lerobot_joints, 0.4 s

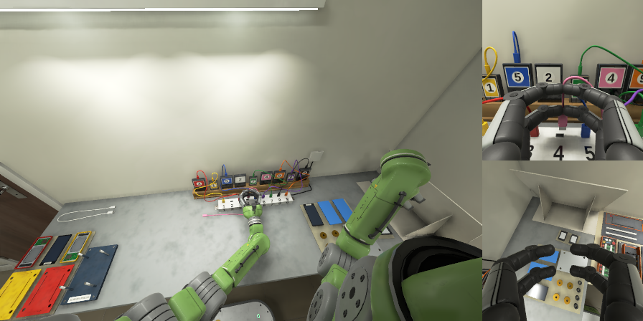R joints 46 2 43 106 100 148 -135, 356 -592 331, 16 -62 -76, -97 -26 0, 20, tips 18 -18 131, 18 18 131, -18 18 131, -18 -18 131. L joints -50 21 0 45 49 66 13, 599 -127 102, 100 -1 8, -1 -100 -2, 0, tips 19 6 131, 18 -6 131, -18 -6 131, -18 8 131. Torso joints 804. Base. Camera 114 -14 805, 71 -11 -69, -15 -99 0
{"right_j1.pos": 45.6, "right_j2.pos": 1.8, "right_j3.pos": 42.9, "right_j4.pos": 105.5, "right_j5.pos": 99.9, "right_j6.pos": 147.8, "right_j7.pos": -134.9, "right_grip.pos": 16, "right_thumb_x.pos": 18.0, "right_thumb_y.pos": -17.8, "right_thumb_z.pos": 130.9, "right_index_x.pos": 18.4, "right_index_y.pos": 18.3, "right_index_z.pos": 130.9, "right_middle_x.pos": -18.4, "right_middle_y.pos": 18.0, "right_middle_z.pos": 130.7, "right_ring_x.pos": -18.4, "right_ring_y.pos": -18.1, "right_ring_z.pos": 130.9, "left_j1.pos": -50.3, "left_j2.pos": 20.8, "left_j3.pos": 0.1, "left_j4.pos": 45.4, "left_j5.pos": 48.5, "left_j6.pos": 66.0, "left_j7.pos": 13.5, "left_grip.pos": 0, "left_thumb_x.pos": 18.8, "left_thumb_y.pos": 6.4, "left_thumb_z.pos": 131.0, "left_index_x.pos": 18.4, "left_index_y.pos": -5.7, "left_index_z.pos": 131.0, "left_middle_x.pos": -18.4, "left_middle_y.pos": -6.2, "left_middle_z.pos": 130.7, "left_ring_x.pos": -18.4, "left_ring_y.pos": 8.5, "left_ring_z.pos": 130.7, "t1.pos": 803.9, "forward.pos": 0.0, "left.pos": 0.0, "turn_left.pos": 0.0}

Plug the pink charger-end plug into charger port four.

{"right_j1.pos": 45.6, "right_j2.pos": 1.8, "right_j3.pos": 42.9, "right_j4.pos": 105.5, "right_j5.pos": 99.8, "right_j6.pos": 147.8, "right_j7.pos": -134.9, "right_grip.pos": 16, "right_thumb_x.pos": 17.8, "right_thumb_y.pos": -17.9, "right_thumb_z.pos": 131.1, "right_index_x.pos": 18.4, "right_index_y.pos": 18.2, "right_index_z.pos": 131.0, "right_middle_x.pos": -18.4, "right_middle_y.pos": 17.7, "right_middle_z.pos": 130.7, "right_ring_x.pos": -18.4, "right_ring_y.pos": -18.1, "right_ring_z.pos": 131.0, "left_j1.pos": -49.9, "left_j2.pos": 20.7, "left_j3.pos": -0.2, "left_j4.pos": 45.2, "left_j5.pos": 47.9, "left_j6.pos": 65.2, "left_j7.pos": 14.6, "left_grip.pos": 0, "left_thumb_x.pos": 18.8, "left_thumb_y.pos": -6.7, "left_thumb_z.pos": 121.9, "left_index_x.pos": 18.4, "left_index_y.pos": 14.2, "left_index_z.pos": 116.9, "left_middle_x.pos": -18.4, "left_middle_y.pos": 12.8, "left_middle_z.pos": 117.7, "left_ring_x.pos": -18.4, "left_ring_y.pos": -10.5, "left_ring_z.pos": 117.6, "t1.pos": 803.9, "forward.pos": 0.0, "left.pos": 0.1, "turn_left.pos": 0.0}
